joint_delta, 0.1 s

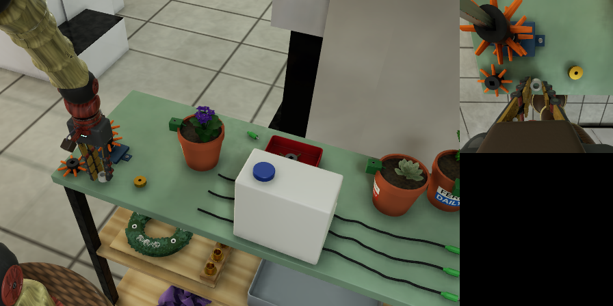R joints -27 14 41 96 0 29 17, 478 225 39, 0 -1 -100, 17 -99 1, 25. Torso joints 268. Base. Camera -65 -453 914, 62 34 -70, 49 -87 1

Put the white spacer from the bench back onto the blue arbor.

R500467481513501540499495 B500500500
